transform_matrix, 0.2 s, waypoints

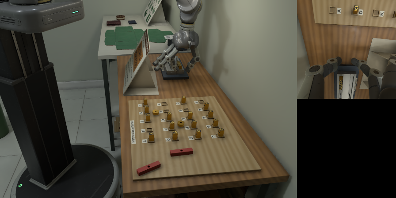R 527 343 920, -2 -2 -100, -84 -54 3, 27, tips 0 -26 176, 30 124 158, 0 24 178, -30 123 159. Base. Camera 842 -622 1372, -38 76 -53, 89 45 0
matrix: 0.537 -0.843 -0.024 0.527 -0.843 -0.537 -0.016 0.343 0.001 0.029 -1.000 0.920; gripper: 0.027; thumb: 0.000 -0.026 0.176; index: 0.030 0.124 0.158; middle: 0.000 0.024 0.178; ring: -0.030 0.123 0.159
base: 0.000 0.000 0.000

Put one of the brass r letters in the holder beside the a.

matrix: 0.537 -0.843 -0.022 0.550 -0.844 -0.537 -0.020 0.294 0.005 0.030 -1.000 0.920; ring: -0.030 0.124 0.158
